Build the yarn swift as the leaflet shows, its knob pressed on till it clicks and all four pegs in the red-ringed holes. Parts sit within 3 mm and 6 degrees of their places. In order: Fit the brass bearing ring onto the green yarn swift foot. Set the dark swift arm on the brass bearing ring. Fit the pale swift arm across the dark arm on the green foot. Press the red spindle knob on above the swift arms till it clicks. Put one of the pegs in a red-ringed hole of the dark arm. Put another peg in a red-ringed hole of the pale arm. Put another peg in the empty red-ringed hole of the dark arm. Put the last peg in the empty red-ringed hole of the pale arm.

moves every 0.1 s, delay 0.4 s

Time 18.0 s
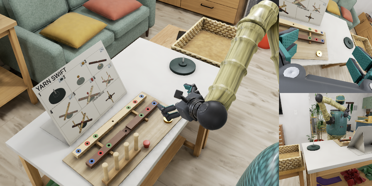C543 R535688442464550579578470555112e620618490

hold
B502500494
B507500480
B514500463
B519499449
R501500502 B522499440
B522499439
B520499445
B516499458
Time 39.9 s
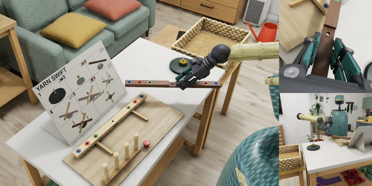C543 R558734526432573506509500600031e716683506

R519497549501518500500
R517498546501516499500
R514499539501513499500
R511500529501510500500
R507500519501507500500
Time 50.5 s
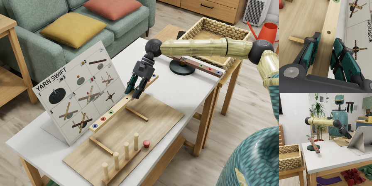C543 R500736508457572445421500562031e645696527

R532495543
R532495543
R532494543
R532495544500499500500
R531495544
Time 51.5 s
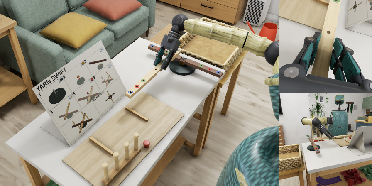C543 R534731555458571444420500560031e663697527

R531495543
R531496543
R531498544501499500500
R530501542
R528503539
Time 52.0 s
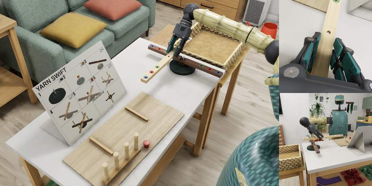C543 R550728577459571443419500559031e662696527

R524506533
R517509524
R510510515
R505509508
R502507503
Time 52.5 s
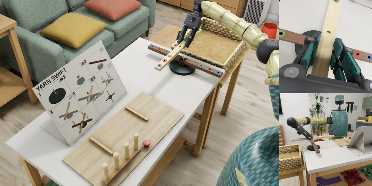C543 R568729601459571443419500558031e649696527

R500505500
R499502499
hold
hold
hold
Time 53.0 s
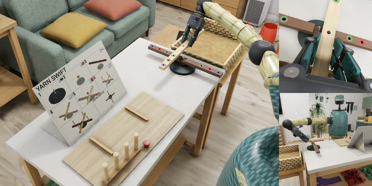C543 R571733605459572444419500558031e644698528

hold
R499498499
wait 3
R500500490
R501502480
R504503475499500501500
R503504476
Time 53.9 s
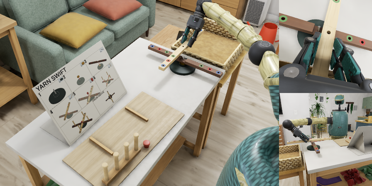C543 R571733605460572444419500558031e644698528

R501508484
R500510493
R500510498
R500508499
R500506499
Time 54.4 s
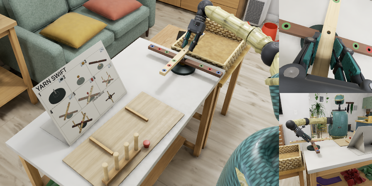C543 R572736595460572443419500558031e662700527

R500505499
R500503500
R500500500
hold
hold
